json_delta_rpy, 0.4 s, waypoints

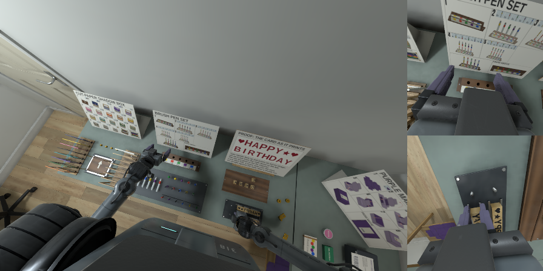R 55 -239 43, 0 0 -100, 100 0 0, 23. L 312 300 229, 67 0 -74, 0 -100 0, 94. Base. Camera 210 14 1005, 30 8 -95, 26 -97 0

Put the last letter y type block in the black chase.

{"right": {"position": {"x": -0.9, "y": 1.2, "z": -5.7}, "grip": 0.15}, "left": {"position": {"x": 0.1, "y": -0.4, "z": 0.0}, "rotation": {"roll": -0.1, "pitch": 0.4, "yaw": 0.1}}, "base": {"forward": 0.1, "left": 0.0, "turn_left": 0.0}}
